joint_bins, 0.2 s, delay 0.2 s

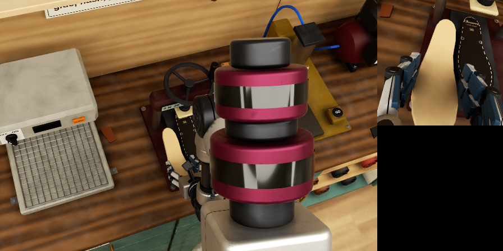R joints 7 79 129 -4 -79 -2, 460 -37 78, 77 -3 -63, -4 -100 0, 69. Torso joints 305. Camera -43 294 1430, 41 -26 -87, -35 -93 11

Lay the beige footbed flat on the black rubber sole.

137 124 109 117 151 132 142 128
